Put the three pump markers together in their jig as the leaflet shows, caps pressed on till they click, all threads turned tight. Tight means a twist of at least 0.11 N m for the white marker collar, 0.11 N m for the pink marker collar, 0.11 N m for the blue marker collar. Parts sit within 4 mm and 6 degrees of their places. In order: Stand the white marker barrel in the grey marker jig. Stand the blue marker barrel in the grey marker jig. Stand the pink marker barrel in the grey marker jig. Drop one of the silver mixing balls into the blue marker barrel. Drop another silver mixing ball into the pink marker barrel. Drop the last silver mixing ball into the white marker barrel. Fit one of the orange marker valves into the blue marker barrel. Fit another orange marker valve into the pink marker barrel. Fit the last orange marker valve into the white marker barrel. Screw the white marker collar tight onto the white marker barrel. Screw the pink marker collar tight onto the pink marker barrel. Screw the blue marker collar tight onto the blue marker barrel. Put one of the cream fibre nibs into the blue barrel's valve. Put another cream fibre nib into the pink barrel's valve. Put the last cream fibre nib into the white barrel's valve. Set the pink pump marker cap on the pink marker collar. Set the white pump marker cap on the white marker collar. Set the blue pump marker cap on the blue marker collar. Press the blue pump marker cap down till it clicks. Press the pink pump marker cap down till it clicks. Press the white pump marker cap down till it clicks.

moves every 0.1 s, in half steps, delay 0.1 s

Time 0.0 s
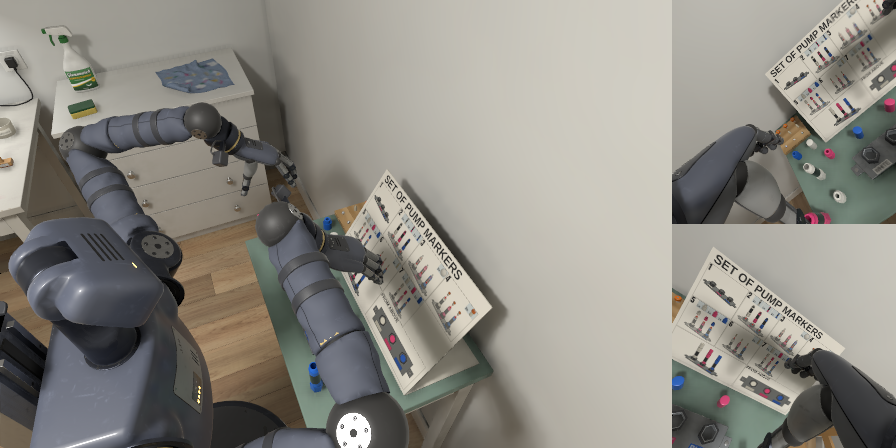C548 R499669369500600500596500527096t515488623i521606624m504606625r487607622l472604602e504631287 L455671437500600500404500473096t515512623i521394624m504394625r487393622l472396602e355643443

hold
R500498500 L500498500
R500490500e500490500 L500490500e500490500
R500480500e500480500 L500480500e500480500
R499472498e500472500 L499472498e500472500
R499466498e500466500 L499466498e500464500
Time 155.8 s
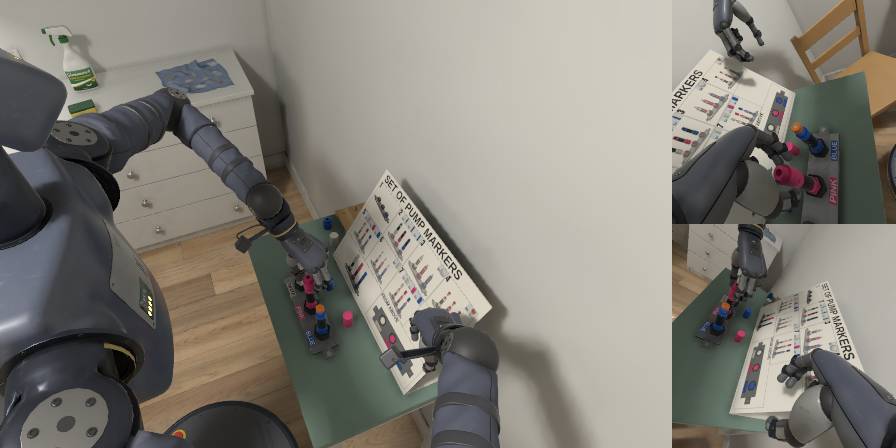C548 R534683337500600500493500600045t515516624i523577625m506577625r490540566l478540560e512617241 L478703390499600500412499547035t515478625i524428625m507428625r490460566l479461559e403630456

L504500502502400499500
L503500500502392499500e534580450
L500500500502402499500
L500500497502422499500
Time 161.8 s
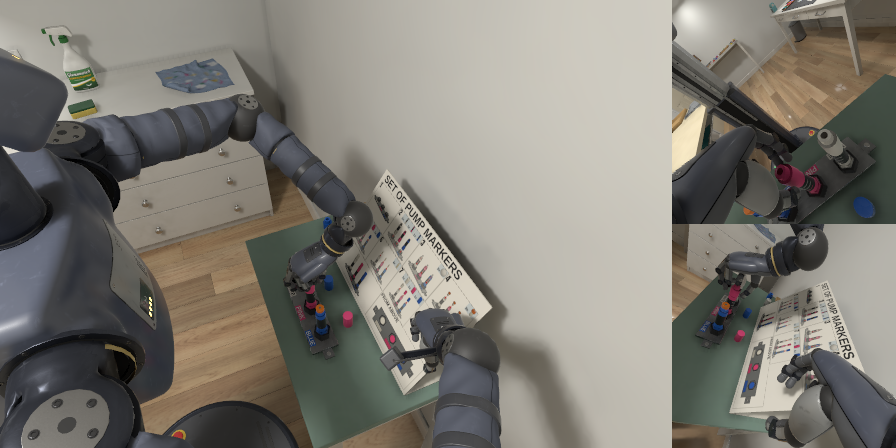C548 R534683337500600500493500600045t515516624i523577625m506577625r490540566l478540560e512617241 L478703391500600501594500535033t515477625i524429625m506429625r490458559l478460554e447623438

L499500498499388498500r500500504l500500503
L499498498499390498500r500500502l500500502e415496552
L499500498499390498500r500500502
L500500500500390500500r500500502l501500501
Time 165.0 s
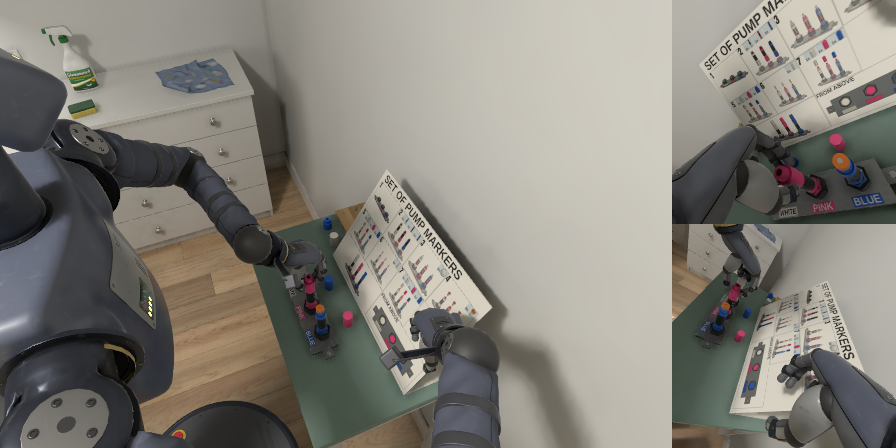C548 R534683337500600500493500600045t515516624i523577625m506577625r490540566l478540560e512617241 L479703391500600500420500440020t515473624i524438625m506436625r490460566l478461560e409657440

L498500501500502500500t501483495i499507498m500508497r500500497l501500497
L500500500500518500500t501485496m500509497r500500497l501500497e495482515
L500500500500540500500t501485496r500500497
L500500500500570500500t501484495r500500497l500500498
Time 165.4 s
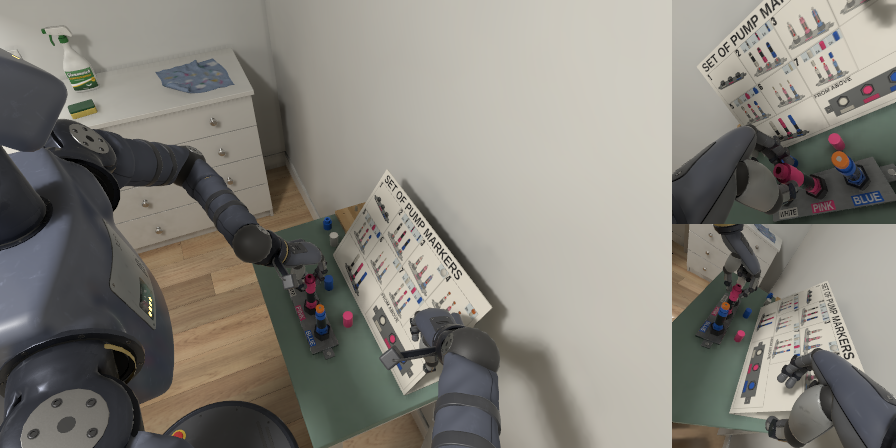C548 R534683337500600500493500600045t515516624i523577625m506577625r490540566l478540560e512617241 L479703390500600500417500445018t516469624i524437625m506436625r490460563l479461557e409655441

L498500501500594500500t500481494i498508497m499510496r500500497l500500498e462426557
L498500501498604501500t500479493i498509497m499510496l500500498
L497502500498604501500t500478493i498510497r500499497l500499498
L500500500497592500500m500510496l500499498
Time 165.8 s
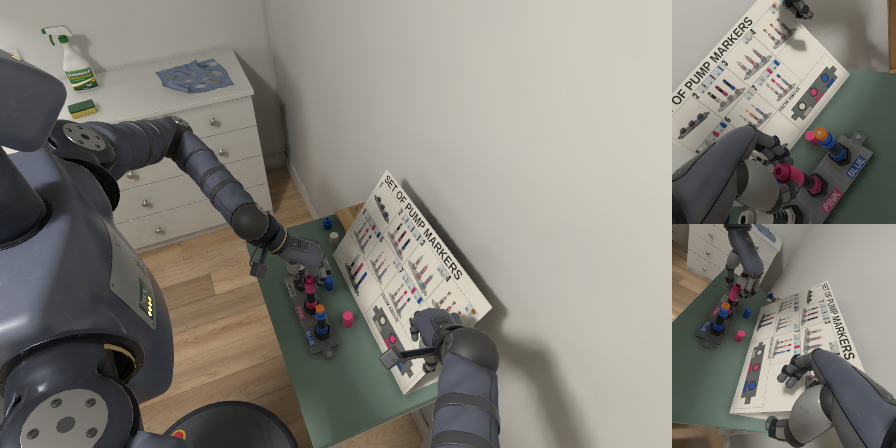C548 R534683337500600500493500600045t515516624i523577625m506577625r490540566l478540560e512617241 L479703390499600501400499506017t516470624i523437625m506437625r490460559l479460554e402641452

L500500500497580500500e521436521
L502500499497572500500r499499499l500499499e540436516
L501500502500568500500
L501500502500566500500
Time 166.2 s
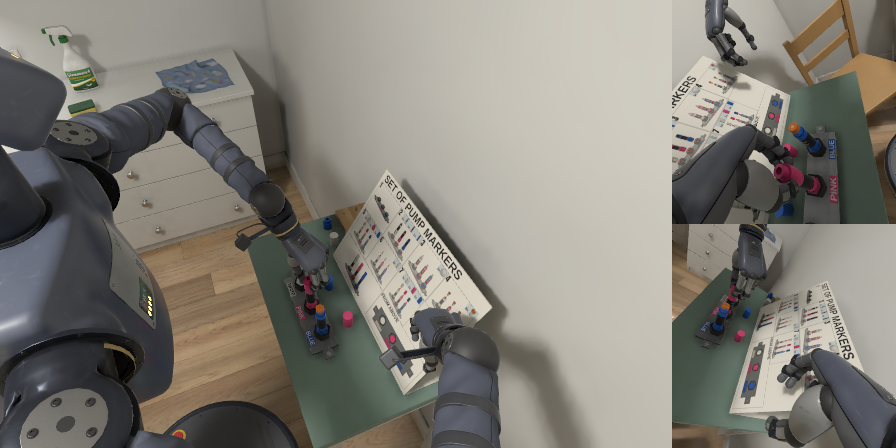C548 R534683337501600500493500600045t515516624i523577625m506577625r490540566l478540560e512617241 L478703390499600501423499564017t516469624i523437625m506437625r490459557l479459552e406627457

L500500500498564501500t499479493r500498499l500499499
L500500500498570501500
L499500498500582500500e552502484
L499500498500590500500
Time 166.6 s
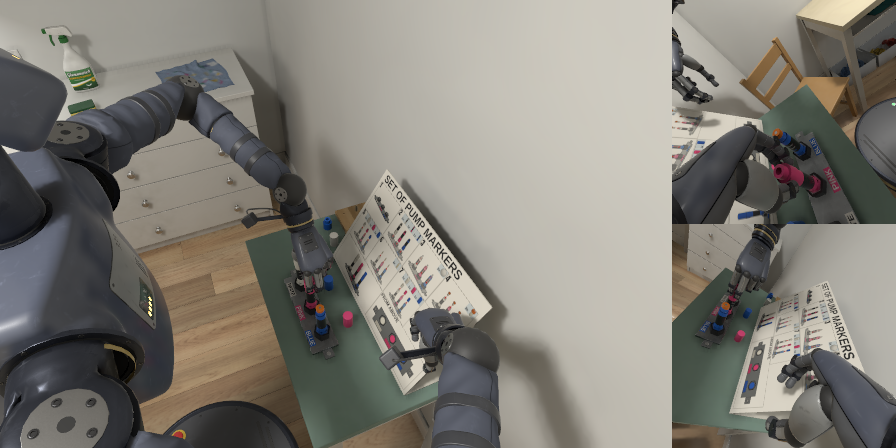C548 R534683337500600500493500600045t515516624i523577625m506577625r490540566l478540560e512617241 L479703391499600501463499593017t516469624i523437625m506437625r490457556l478458551e415622456

L500500500498598501500
L499500498498606501500e580512461
L499500498500610500500
L500500500500610500500e588498449
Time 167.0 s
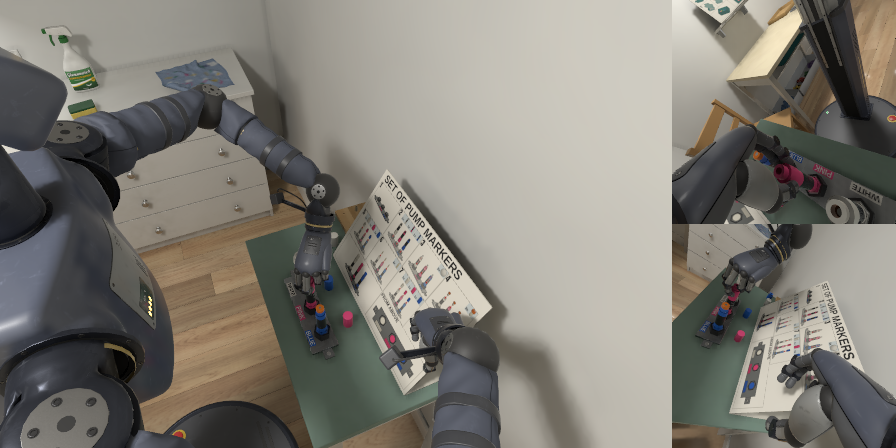C548 R534683337500600500493500600045t515516624i523577625m506577625r490540566l478540560e512617241 L478703391500600500535500594017t516469624i523437625m506437625r490457556l478458551e429624450

L500500500500610500500
L500500500501610502500
L498500501503610500500e565488447
L498500501502608499500
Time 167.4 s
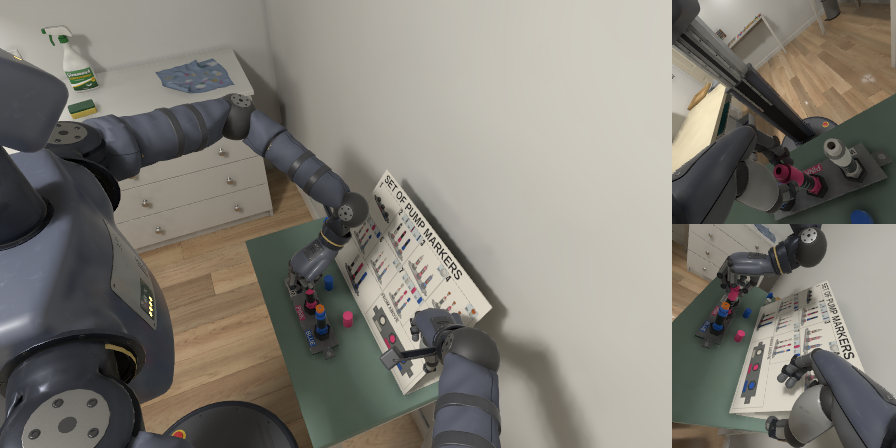C548 R534683337500600500493500600045t515516624i523577625m506577625r490540566l478540560e512617241 L478703390500600499593501538017t516469624i523437625m506437625r490457556l478458551e446624439

L500500500502590499500
L500500500503566500500e528486474
L500500503501536502500
L498500501500512500500t498479493i499510497
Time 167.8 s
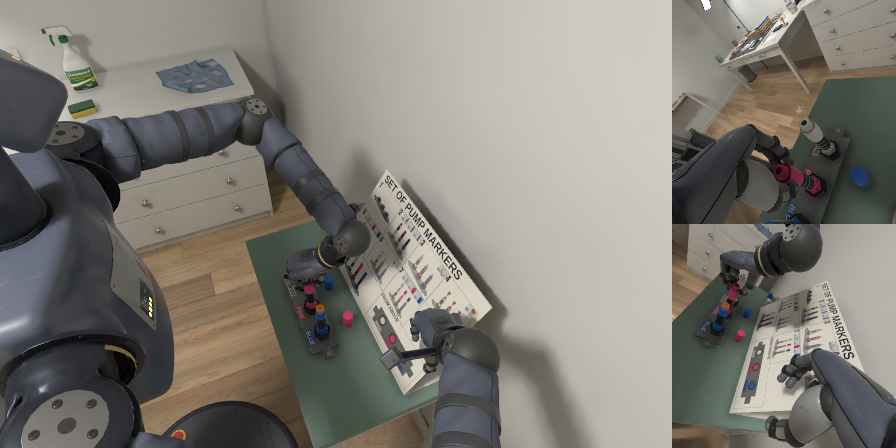C548 R534683337500600500493500600045t515516624i523577625m506577625r490540566l478540560e512617241 L478703391500600500596500472017t516469624i523437625m506437625r490457556l478458551e455621431

L500500500
L500500500
Lt499484495i499507498m500508497
Lt500495498i499502499m500503499
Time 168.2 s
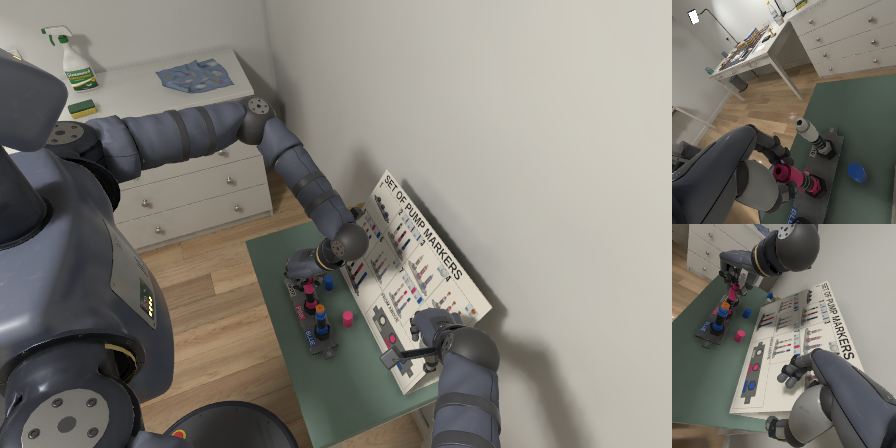C548 R534683337500600500493500600045t515516624i523577625m506577625r490540566l478540560e512617241 L478703391500600500594500467017t514469624i524438625m506437625r490457556l478458551e455621431

L500500500500496500500t501501500i500499500m500499500
L500500500500488500500t501502500i500498500m500498500
L500500500500472500500t500502500i500497500m500497500
L498500501500438500500t500503500i500496500m500496500
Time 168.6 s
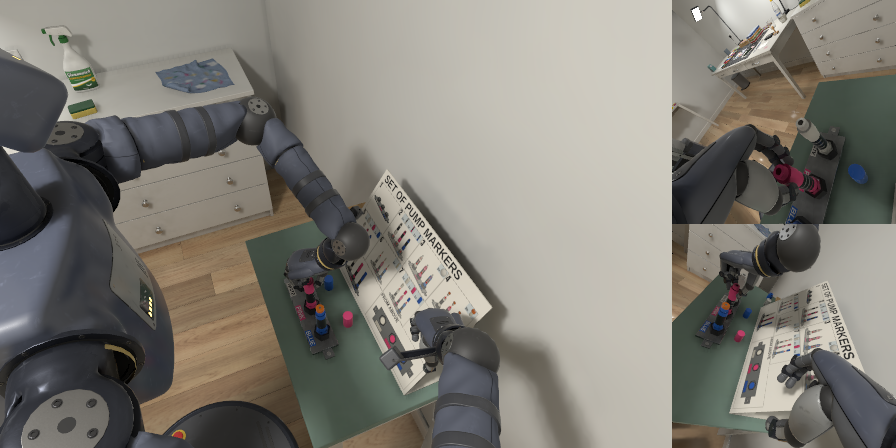C548 R534683337500600500493500600045t515516624i523577625m506577625r490540566l478540560e512617241 L478703391500600500596500471021t515472625i524436625m506435626r490457556l478458551e455621431

L497500500500408500500t500506500i500493500m500494500r500502503l500502503e462512535
L500500500500392500500r500503504l500501503
L500500500499390498500r500500505l501502506e436512552
L497500500499390498500r500501503l501501503
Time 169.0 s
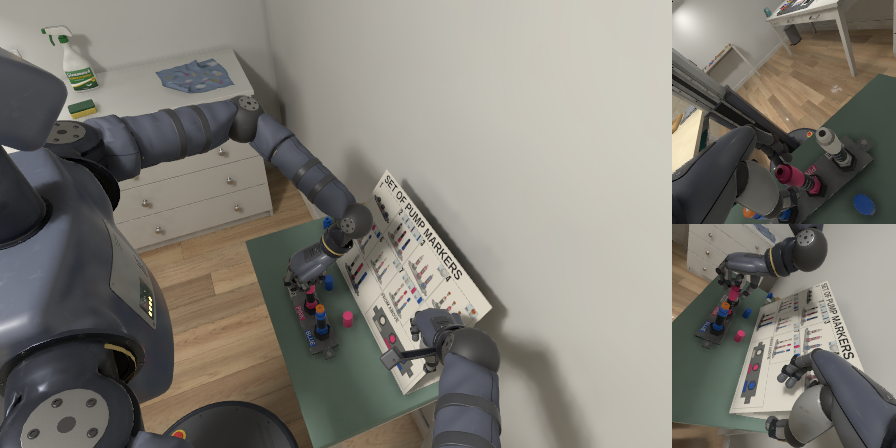C548 R534683337500600500493500600045t515516624i523577625m506577625r490540566l478540560e512617241 L478703390500600501595500532033t515477624i524429625m506429626r490459559l478459553e447624438

L499500498500390500500r500500502e421502555
L500500500500390500500r500500502l500500502
L500500500500390497500r500500502e414490547
L499500498500388497500r500500502
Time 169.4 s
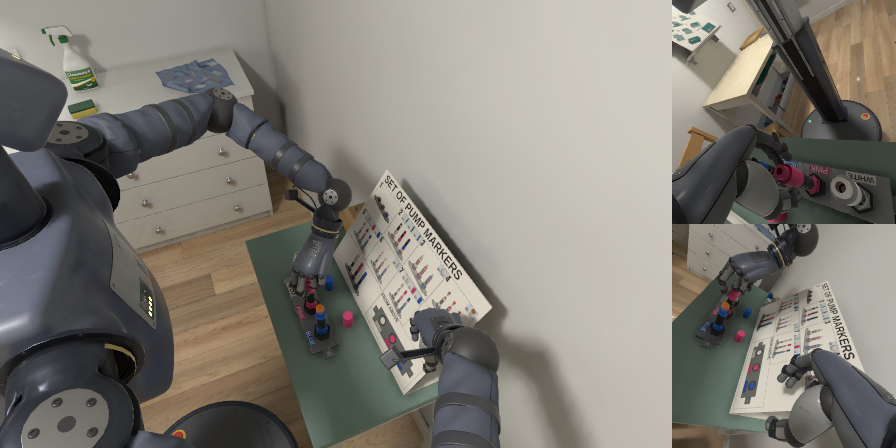C548 R534683337500600500493500600045t515516624i523577625m506577625r490540566l478540560e512617241 L478703391499600501540500592035t515478624i524428625m506428626r490459562l478460556e431625449

L502498499500392497500r500500502l500500502e428478533
L499498498499410498500r500500502e451470523
L500498497499428498500
L500500497499436498500r500501501l501501501e462508508
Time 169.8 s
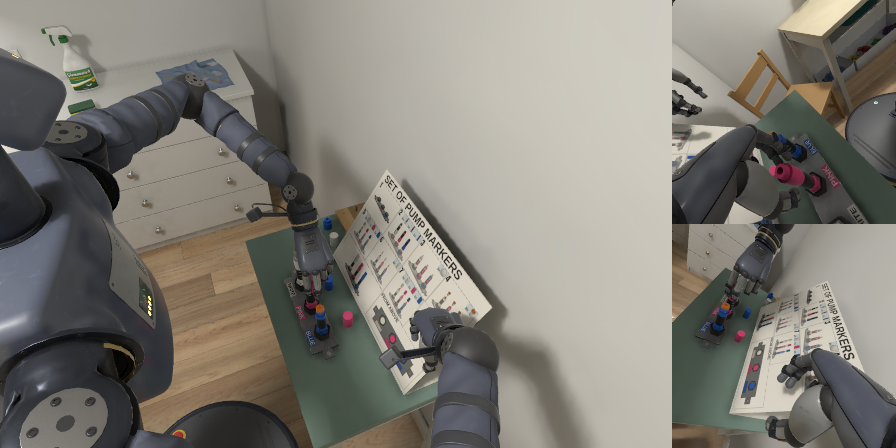C548 R534683337500600500493500600045t515516624i523577625m506577625r490540566l478540560e512617241 L479703391499600501464499593035t515478624i524428625m506428626r490459565l478460559e416620456

L499500496499436498500e446546502
L499500498500432500500e437570494
L500500503500430500500
L500500503502426499500
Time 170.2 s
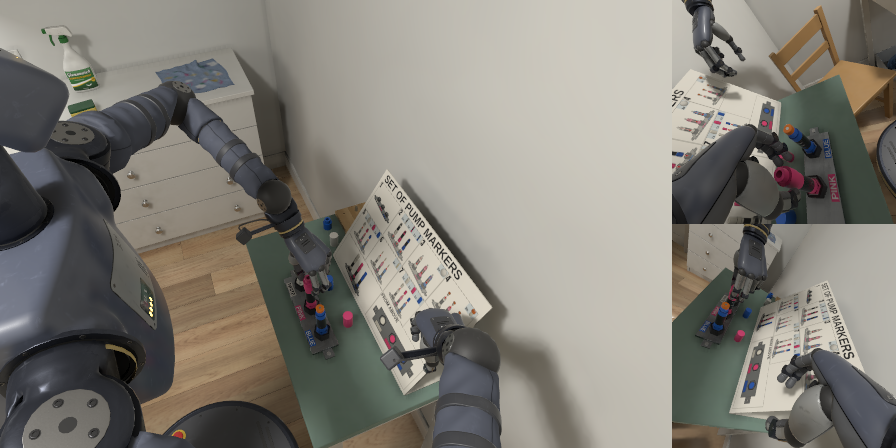C548 R534683337500600500493500600045t515516624i523577625m506577625r490540566l478540560e512617241 L479703390499600500424499565035t515478624i524428625m506428626r490460566l479461560e406627457

L503500500502416499500
L503500500502406499500
L503500500502396499500
L501500502502394499500
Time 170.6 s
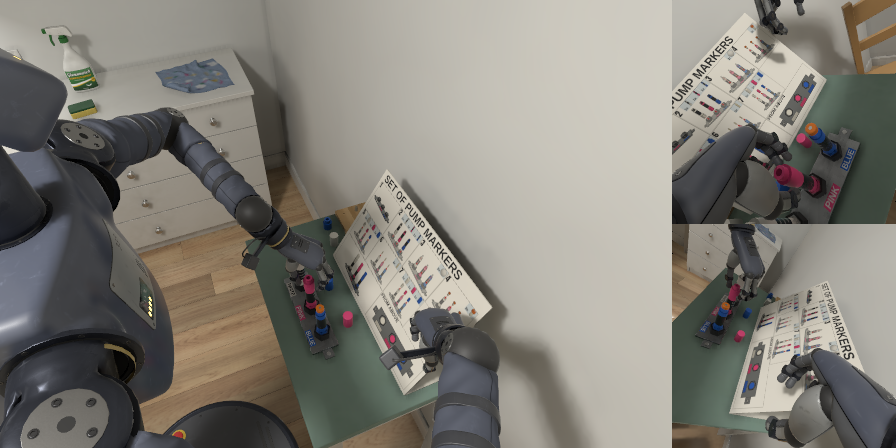C548 R534683337500600500493500600045t515516624i523577625m506577625r490540566l478540560e512617241 L479703390499600500400499508035t515478624i524428625m506428626r490460566l479461560e401641452

L501500502502410499500
L500500500501432502500
L499500498501462502500
hold
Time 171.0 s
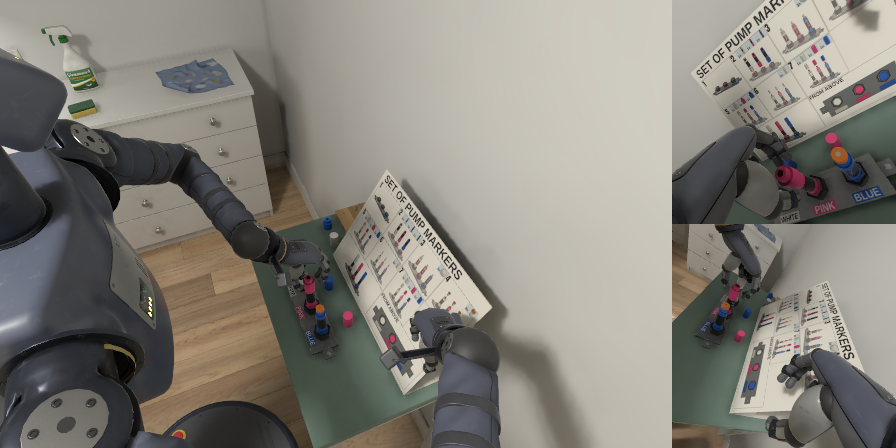C548 R534683337500600500493500600045t515516624i523577625m506577625r490540566l478540560e512617241 L479703391500600499417500445035t515478624i524428625m506428626r490460566l479461560e406657441

hold
hold
hold
Lt500495500i500504500m500506500
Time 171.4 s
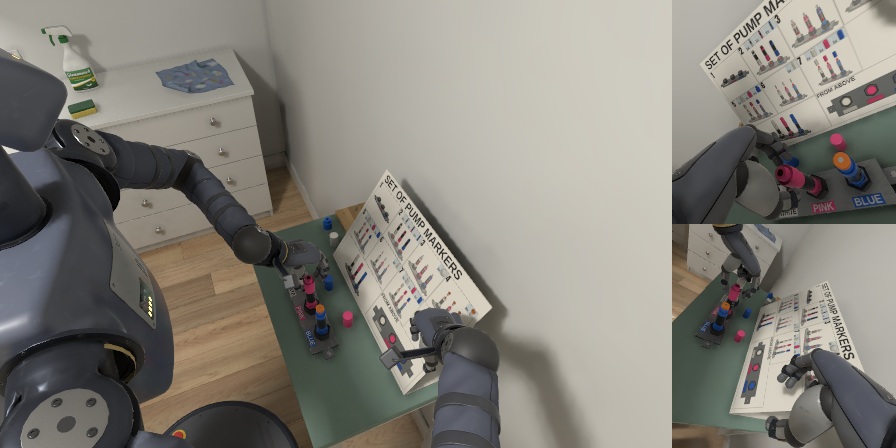C548 R534683337500600500493500600045t515516624i523577625m506577625r490540566l478540560e512617241 L479703391500600500420500440035t515478624i524428625m506428626r490460566l479461560e407658439

hold
Lt500495500i500504500m500506500
L500500500t500495500i500504500m500506499
Lt500496500i500504500m500506500
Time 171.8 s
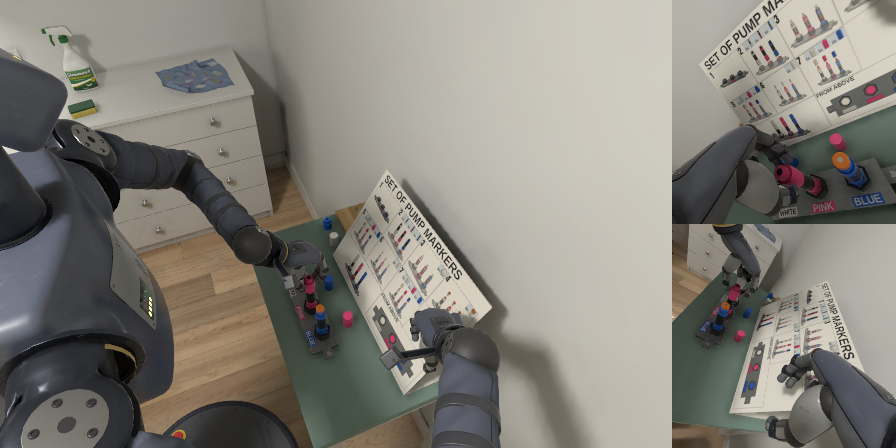C548 R534683337500600500493500600045t515516624i523577625m506577625r490540566l478540560e512617241 L479703391500600500420500440024t515473624i524432625m506435626r490460566l479461560e408658439

Lt500498500i500504500m500505500
Lt500501499i500504500m500500499
Li500504500m500499499
Li500505500
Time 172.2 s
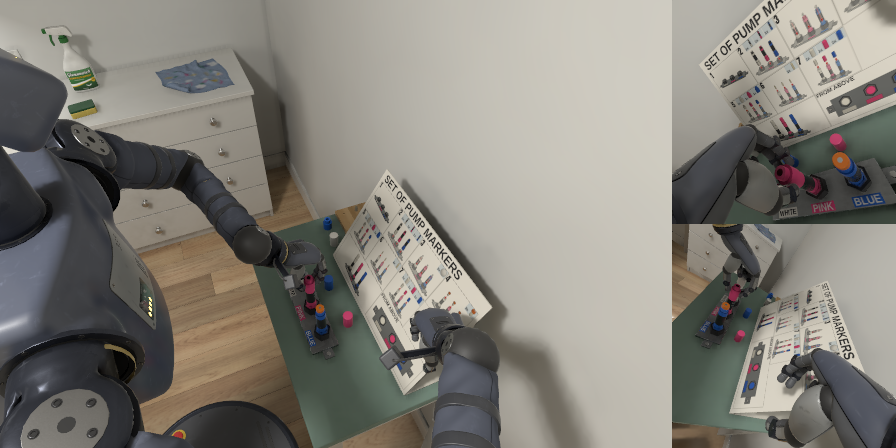C548 R534683337500600500493500600045t515516624i523577625m506577625r490540566l478540560e512617241 L479703391500600500420500440021t515473624i524437625m506437625r490460566l479461560e408658439

Lt500494499i499501499m500503499
Lt501485497i499504498m500507498r500499498l500500498
Lr500500497l501500497
L500500500500508500500t501485496i499507498m500507497r500500497e501488510
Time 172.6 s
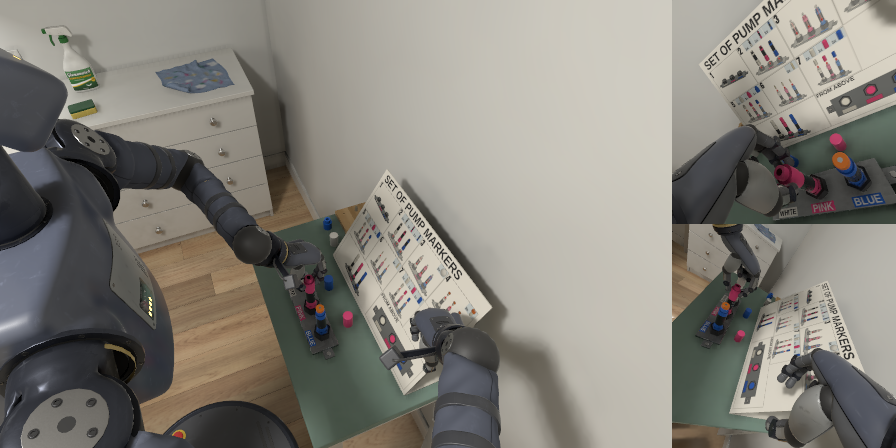C548 R534683337500600500493500600045t515516624i523577625m506577625r490540566l478540560e512617241 L479703391500600500420500440018t515471624i524438625m506438625r490460565l479461559e408658439

L500500500500526500500t502484495i498509497m500508496r500500497l501499497
L500500500500554500500t502483495m500509496r500500497
L500500500500584500500t502481494i498509497r500500497l500500498
L500500500498602501500t501481494r500500497l500500498
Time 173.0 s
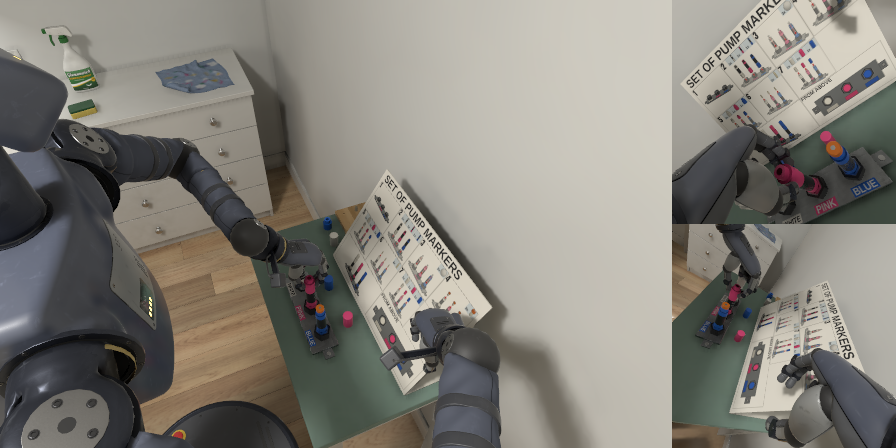C548 R534683337500600500493500600045t515516624i523577625m506577625r490540566l478540560e512617241 L479703390500600500406500467017t516471624i524438625m506438625r490460561l479460555e405653444

L497500500498606501500t501479493i498511497m499510496l500500498e480414551
L500500500498598501500t501475491i498513496m499512495r500499497l500499498
L500500500497584500500l500499498
L500500500497576500500e527440519
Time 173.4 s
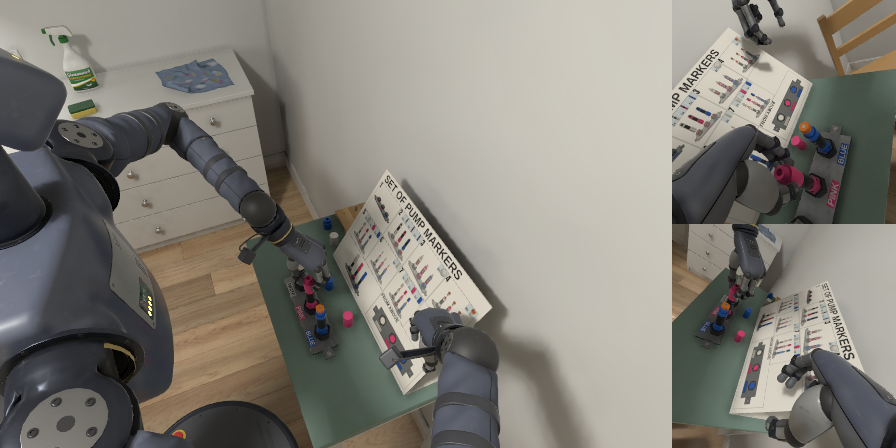C548 R534683337500600500493500600045t515516624i523577625m506577625r490540566l478540560e512617241 L479703390499600501408499540017t515471624i524439625m506439625r490459558l479460553e401636454

L500500500499570498500i498512496r499499499l500499499
L501500502500566500500
R500500500 L501500502500566500500
L501500502498568501500r500498499l500499499
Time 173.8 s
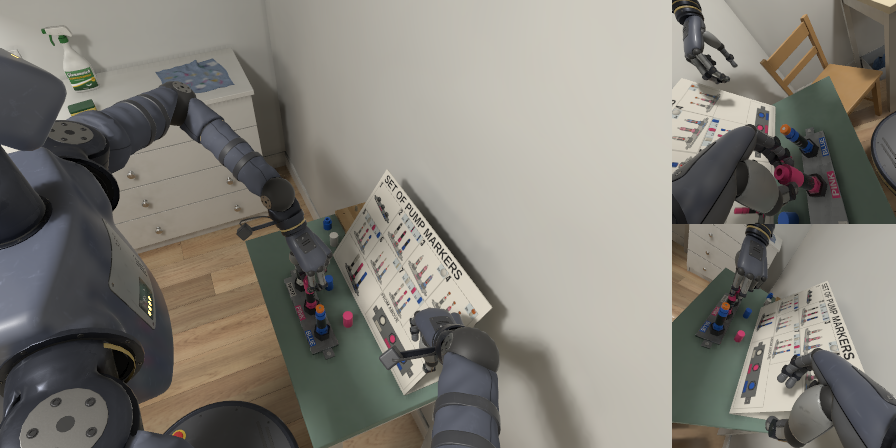C548 R534683337500600500493500600045t515516624i523577625m506577625r490540566l478540560e512617241 L479703390500600501441499580017t515471624i524439625m506438625r490458557l478459552e408625457

L500500500498578501500e551496488
L499500498500588500500
L499500498500596500500
L499500498498604501500e582508464
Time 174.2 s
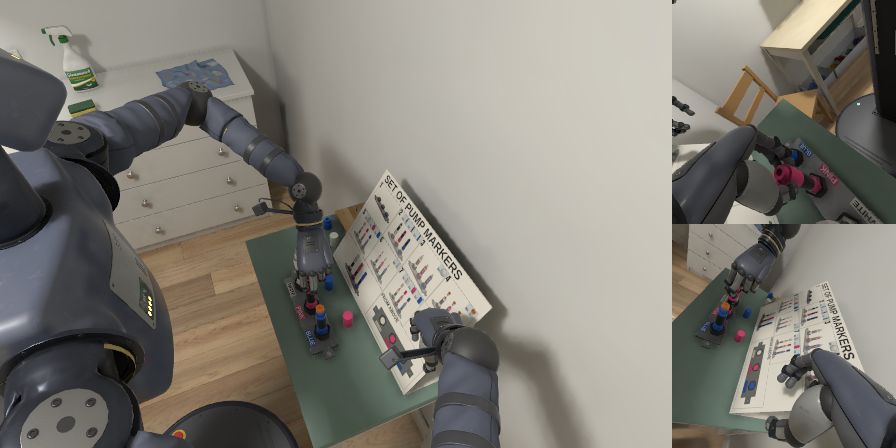C548 R534683337500600500493500600045t515516624i523577625m506577625r490540566l478540560e512617241 L479703390500600501497499600017t515471624i524439625m506438625r490457556l478458551e419624455

L500500500498608501500
L500500500501610502500
L499500498503610500500e584498447
L500500500502610499500
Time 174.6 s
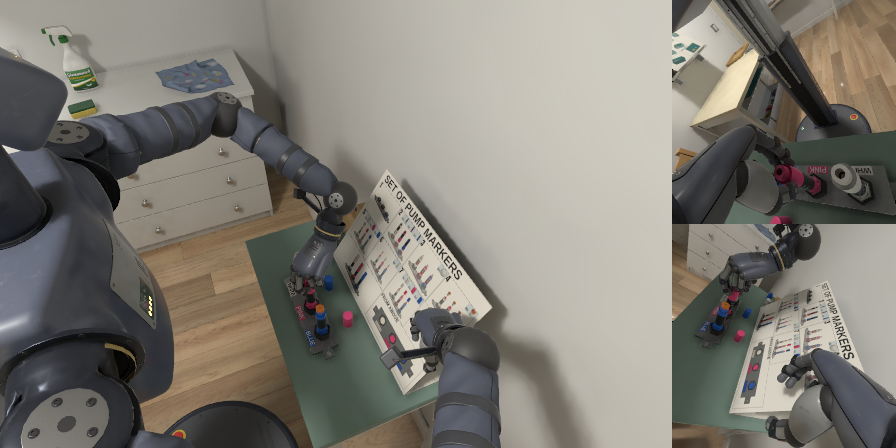C548 R534683337500600500493500600045t515516624i523577625m506577625r490540566l478540560e512617241 L478703390500600500570500571017t515470624i524439625m506438625r490457556l478458551e436626446

L498500501501600502500
L498500501501584502500e550488460
L500500503503568500500t496475491i498513495m500510496
L500500503502556499500
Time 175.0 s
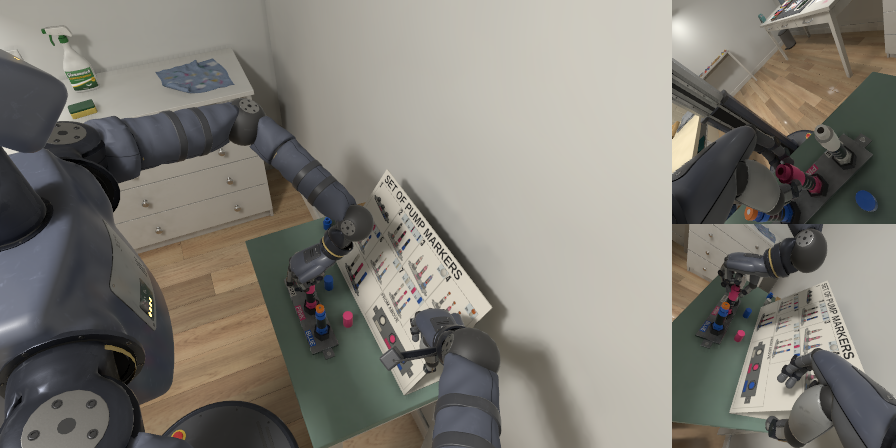C548 R534683337500600500493500600045t515516624i523577625m506577625r490540566l478540560e512617241 L478703390499600499599501510016t521470624i524437626m505440624r490457556l478458551e449624436

L500500503500546500500t492476491i498515494m500508496
L500500506500540500500
L500500506503528500500t488477491m501508496
hold
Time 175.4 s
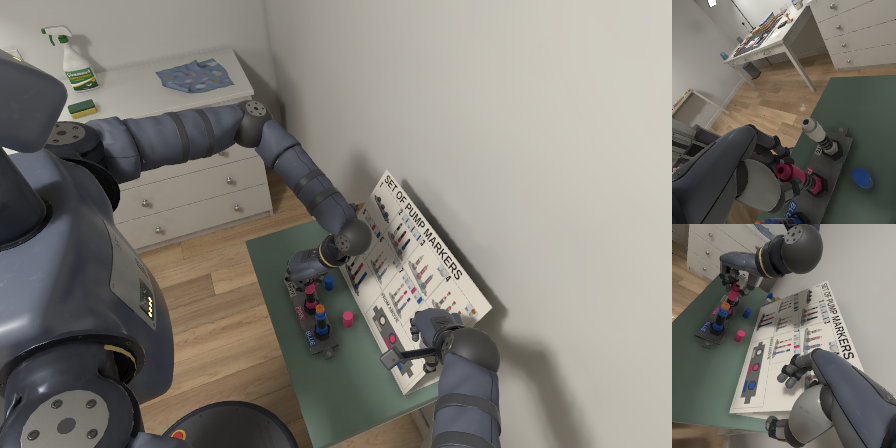C548 R534683337500600500493500600045t515516624i523577625m506577625r490540566l478540560e512617241 L478703390499600499598501478015t523469624i524437625m504441624r490457556l478458551e453623432

L501500504502504499500t487477491
hold
Lt486477491i497515495
hold
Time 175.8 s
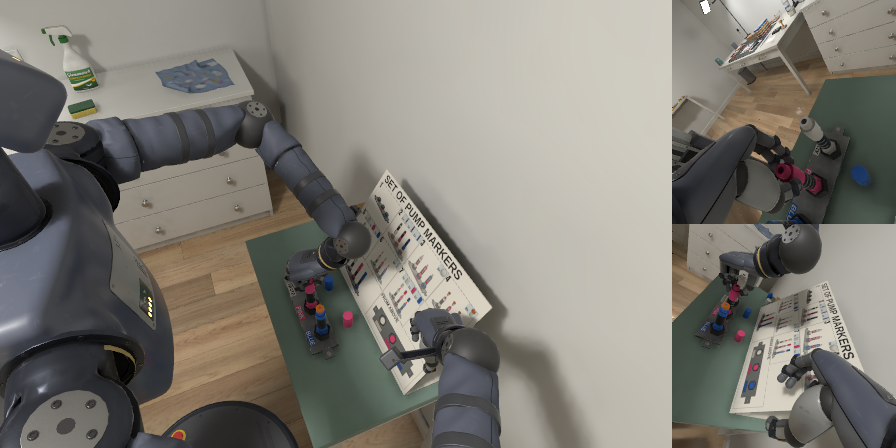C548 R534683337500600500493500600045t515516624i523577625m506577625r490540566l478540560e512617241 L478703390499600500597501475015t522469624i525437625m504441624r490457556l478458551e454623431

Lt485477490
hold
Lt494478491
L500500500500500500500t504480494i497518494m501509496
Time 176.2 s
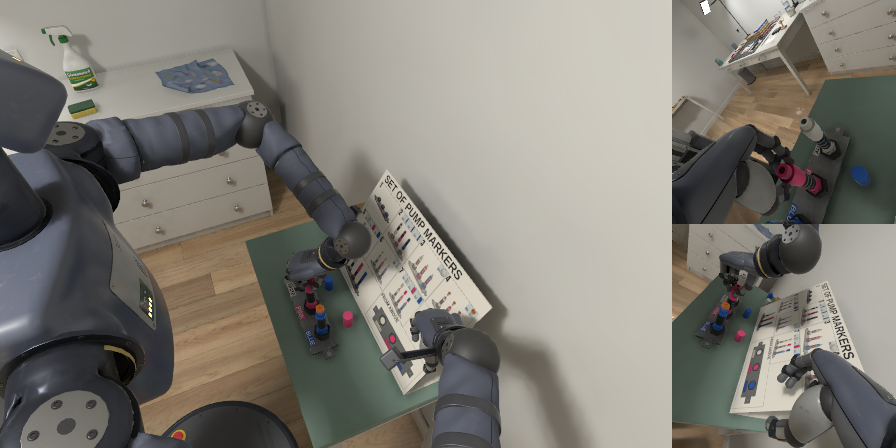C548 R534683337500600500493500600045t515516624i523577625m506577625r490540566l478540560e512617241 L478703390499600500597501475005t503462620i524439625m506445623r490457556l478458551e454623431

Lt514486496i498512496m500506498
Li498512496
Lt513485496i497513496m499507498
Lt512485495m499508497
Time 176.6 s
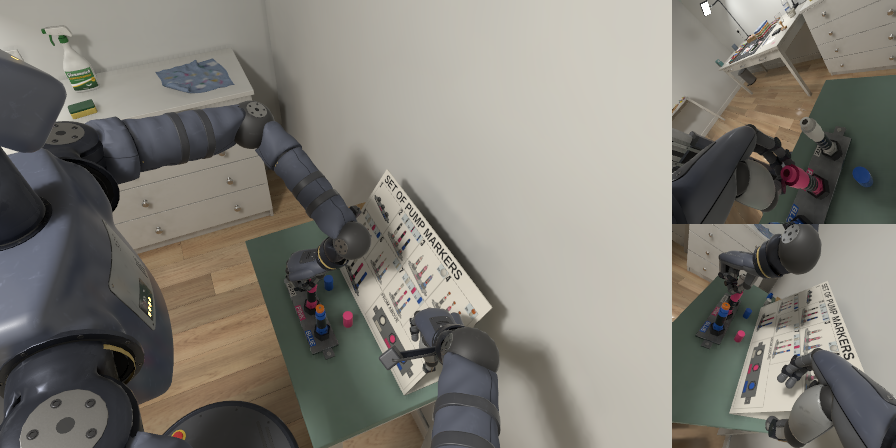C548 R534683337500600500493500600045t515516624i523577625m506577625r490540566l478540560e512617241 L478703390498600500597501475000t505457619i524442625m506446623r490457556l478458551e454623431

Lt511484494i497514495m499509496
Li497515495
Lt511492497i498509497m500503498r500501502l500501501
Lt509508502i500497499m501490501r500504504l501501503
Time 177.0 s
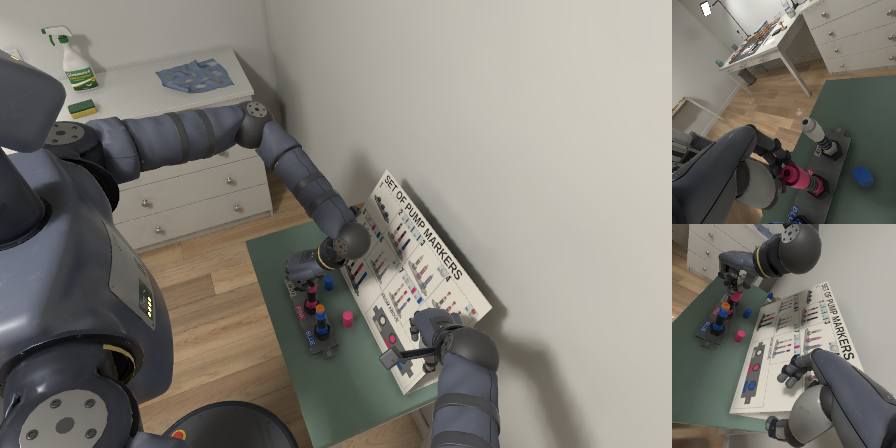C548 R534683337501600500493500600045t515516624i523577625m506577625r490540566l478540560e512617241 L478703390498600500597501474000t505457620i524442626m505447623r490457556l478458551e454623431

Lt507520503i501487499m501481502r500502508l501503506
L504502505t507523504i501486500m500482502r500501505l501502505
Lt510522503i500489500r500500503
Lt508513501i499496500r500500502l500500502
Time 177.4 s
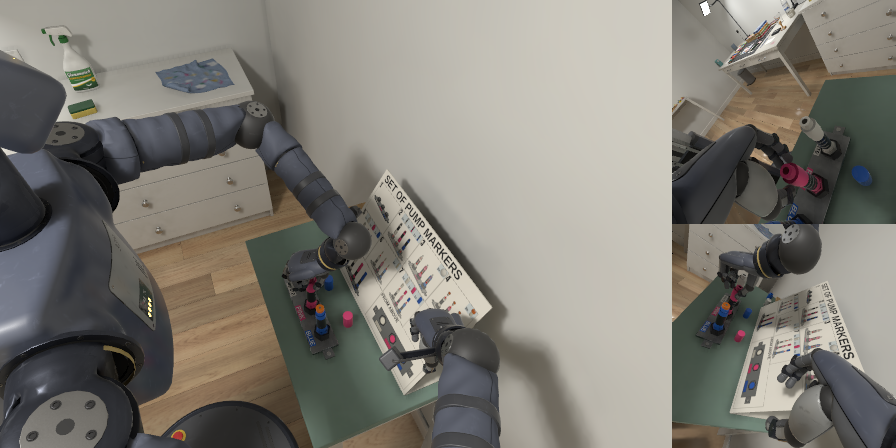C548 R534683337500600500493500600045t515516624i523577625m506577625r490540566l478540560e512617241 L478703390499600500597501474032t512476623i524429625m506429625r490460563l479461557e454623431

Lt502502500r500500502
Lt499496501m500501500r500500502l500500502
Lt498495501r500500502
hold
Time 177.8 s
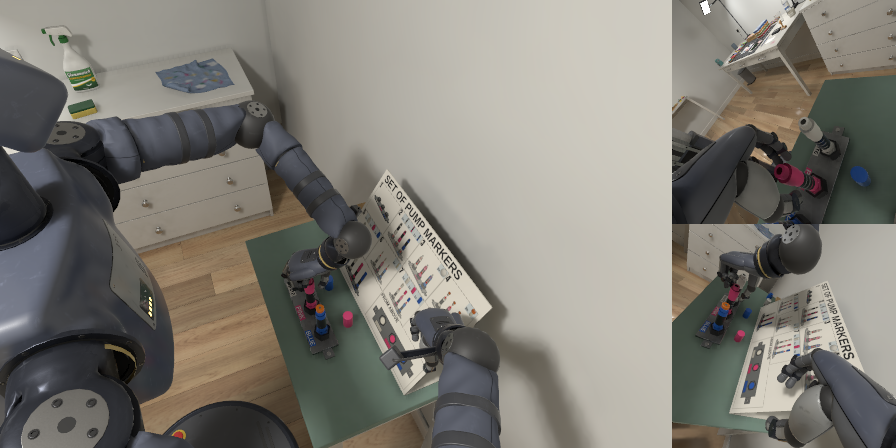C548 R534683337500600500493500600045t515516624i523577625m506577625r490540566l478540560e512617241 L478703390499600500597501475038t516481624i523427625m506427625r490460565l478461559e454623431

Lt499499500
hold
L500498500t500503500i500497501m500496500
L498480501502500499500t500504500i500496501m500495500
L498460504502498499500i500497500
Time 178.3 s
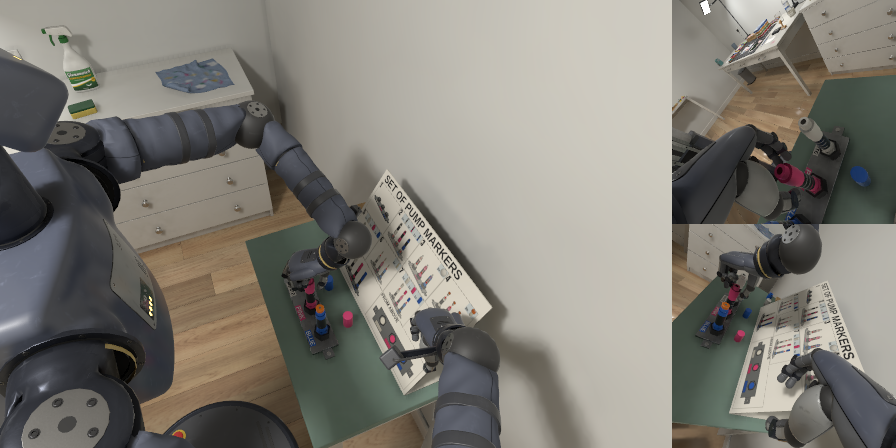C548 R534683337500600500493500600045t515516624i523577625m506577625r490540566l478540560e512617241 L478703390499600500597501475037t515479625i523427625m506427625r490460566l478461559e454623431

L503456519500486500500
L504462536500470500500
L505474546500454500500t500501500
L505486549500440500500e462490538
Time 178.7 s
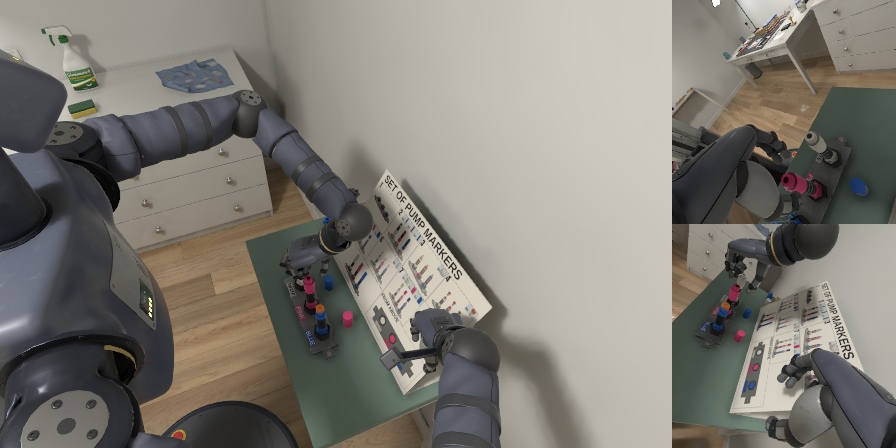C548 R534683337500600500493500600045t515516624i523577625m506577625r490540566l478540560e512617241 L479695394500600500599500486044t515483625i523424625m506423625r490460566l478461559e451619436

L506494547500436500500e457494536
L506496547500436500500e456498535
L506498547500436500500e456500532
L506498547500436500500e455502531
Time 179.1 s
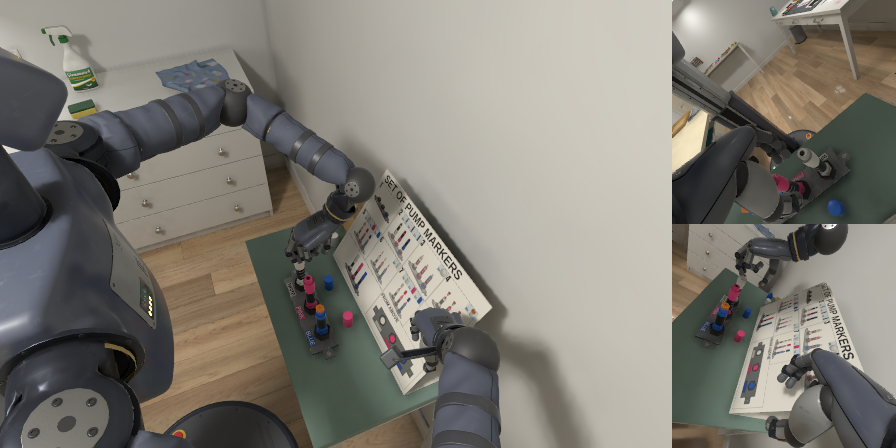C548 R534683337500600500493500600045t515516624i523577625m506577625r490540566l478540560e512617241 L480692405499600500595500532045t515483625i523424625m506423625r490460566l478461559e442618444

L505502549500436500500e449502530
L505504549500436497500e451500529
L506504550500436497500
L506506550500436500500
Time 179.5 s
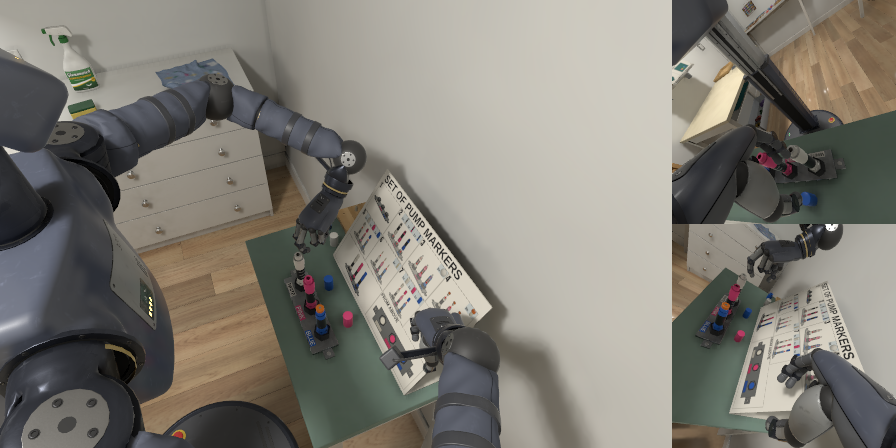C548 R534683337500600500493500600045t515516624i523577625m506577625r490540566l478540560e512617241 L482693415500600500568500573045t515483625i523424625m506423625r490460566l478461559e432618451

L507510554500436500500
L508514559500436500500
L507518560500436500500e458502515
L507520560502436499500
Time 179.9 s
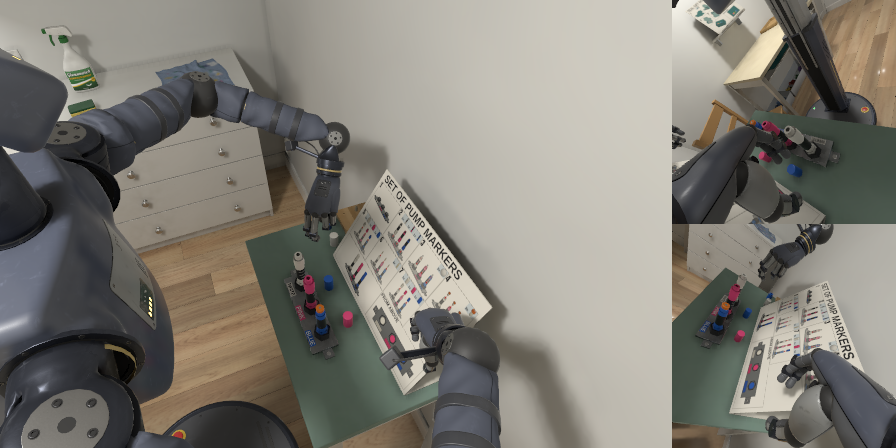C548 R534683337500600500493500600045t515516624i523577625m506577625r490540566l478540560e512617241 L484695427499600500525500597045t515483625i523424625m506423625r490460566l478461559e421619455

L507524557502436499500
L507526557500436497500
L508526556500436497500
L506530556500436500500e468502506
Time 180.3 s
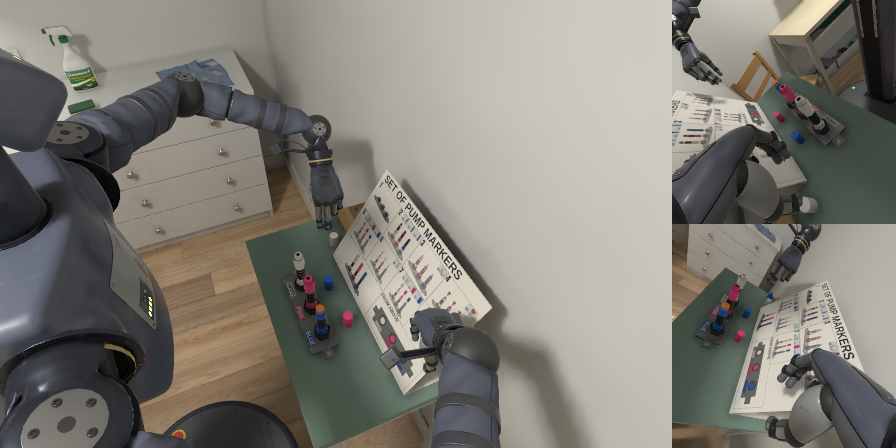C548 R534683337500600500493500600045t515516624i523577625m506577625r490540566l478540560e512617241 L486700440500600500476500597045t515483625i523424625m506423625r490460566l478461559e412621458

L507534554500440500500
L507538554502446499500
L506546553502466499500
L505552551502488499500
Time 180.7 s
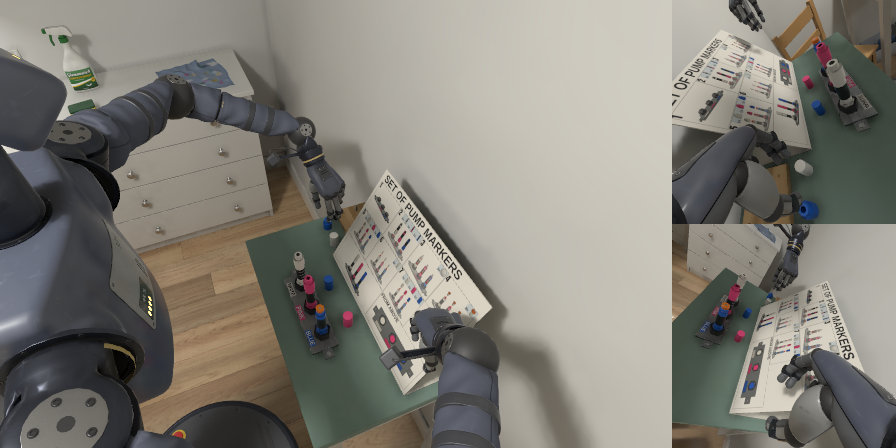C548 R534683337500600500493500600045t515516624i523577625m506577625r490540566l478540560e512617241 L487707453500600500435500576045t515483625i523424625m506423625r490460566l478461559e407623458

L506548534
L504538517
L502520506
hold
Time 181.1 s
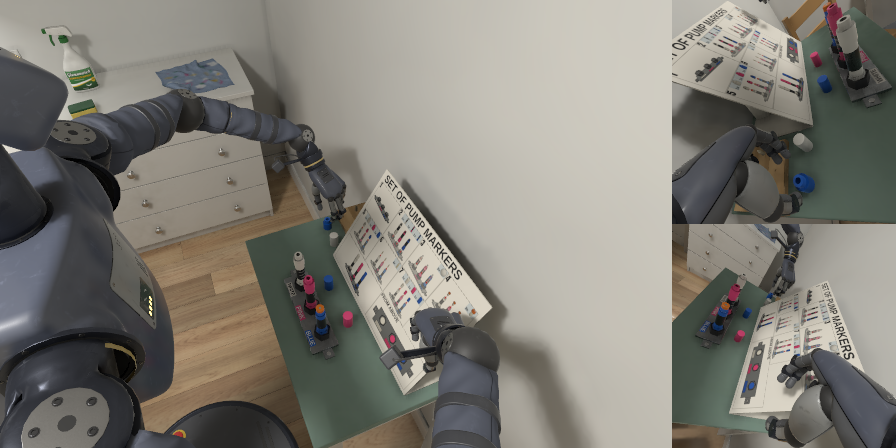C548 R534683337500600500493500600045t515516624i523577625m506577625r490540566l478540560e512617241 L488718461500600500431500572045t515483625i523424625m506423625r490460566l478461559e412630455

hold
hold
L500516500t500496500i500503500m500504500
L499532498t500494500i500505500m500505500
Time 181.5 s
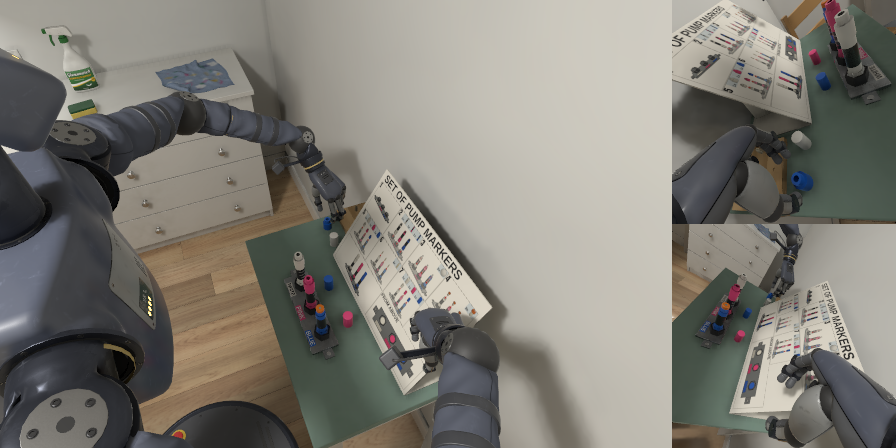C548 R534683337500600500493500600045t515516624i523577625m506577625r490540566l478540560e512617241 L488718461500600500431500572045t515483625i523424625m506423625r490460566l478461559e412630455

L499540498m500505500
L500538500t500495500i500505500m500505500
L499530498t500495500i500505500m500505500e515514490
L500518500t500495500i500505500m500505500
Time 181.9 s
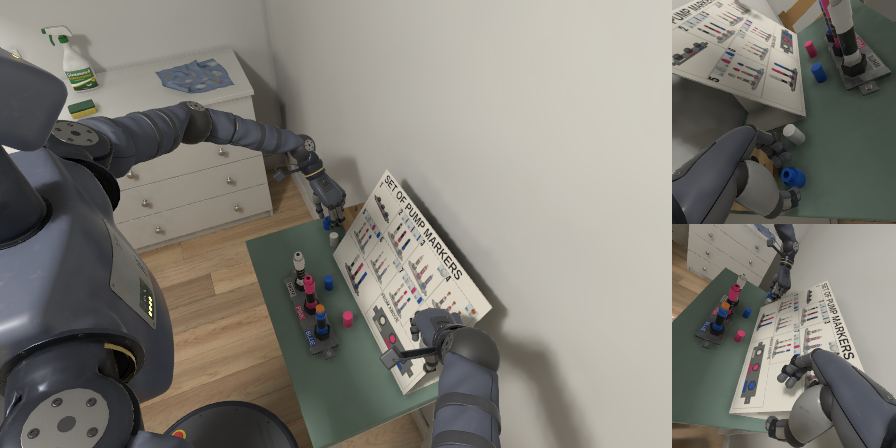C548 R534683337500600500493500600045t515516624i523577625m506577625r490540566l478540560e512617241 L488726461500600500431500572033t515477625i523429625m506429625r490460566l478461559e415636452

L500508500t500495500i500505500m500505500
Lt500495500i500505500m500505500
L500500500t500495500i500505500m500505500
Lt500498500i500501500m500501500
